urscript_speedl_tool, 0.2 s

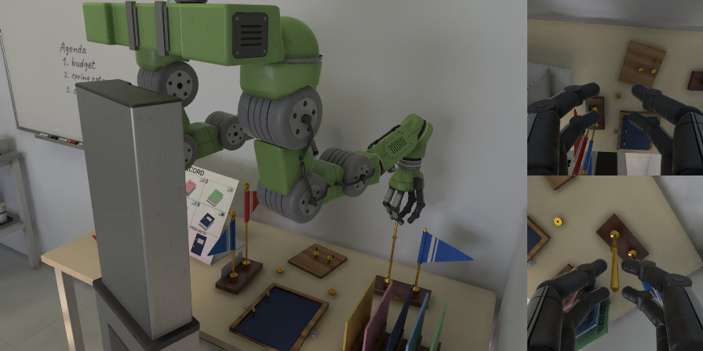R 404 549 1098, 0 100 -1, 94 0 35, 15, tips 18 -16 147, 18 15 146, -18 15 146, -18 -15 146. L 124 481 1343, 0 100 0, 88 0 -47, 34, tips 18 25 147, 18 -25 146, -18 -25 146, -18 25 146. Base. Camera 815, 1 36 93, 100 -2 0

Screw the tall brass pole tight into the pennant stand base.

speedl(in_tool([0.009, 0.034, 0.001, 0.01, -0.01, -2.05]), a=5) # right
rq_move(223) # right
set_thumb([0.000, 0.000, 0.000]) # right
set_index([0.000, 0.000, 0.000]) # right
set_middle([0.000, 0.000, 0.000]) # right
set_ring([0.000, 0.000, 0.000]) # right
speedl(in_tool([0.000, 0.000, 0.000, 0.00, 0.00, 0.00]), a=5) # left
rq_move(185) # left
set_thumb([0.000, 0.000, 0.000]) # left
set_index([0.000, 0.000, 0.000]) # left
set_middle([0.000, 0.000, 0.000]) # left
set_ring([0.000, 0.000, 0.000]) # left
set_base([0.000, 0.000, 0.00])
